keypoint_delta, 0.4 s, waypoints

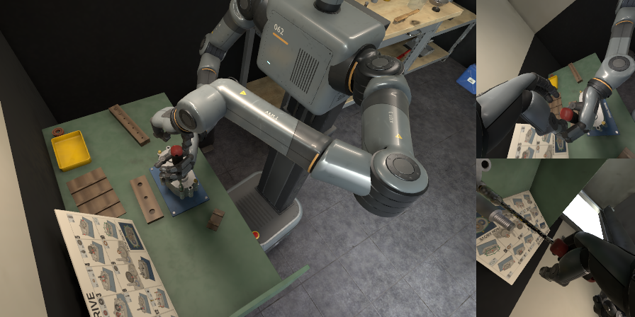R -145 693 439, -87 0 -50, 50 1 -87, 37, tips 33 28 124, 27 84 125, 6 79 126, -15 75 122. L -101 592 460, 0 100 0, 79 0 -62, 50, tips 17 -14 123, 27 -80 124, 6 -80 124, -13 -40 67. Base. Camera 1807, 8 82 57, 99 -10 0

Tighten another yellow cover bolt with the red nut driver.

R500500500505500491495500509t525575451i506555476m500572477r494565480 L500500500496500503504500497t500500500i500500500m500500500r500500500 B500500499
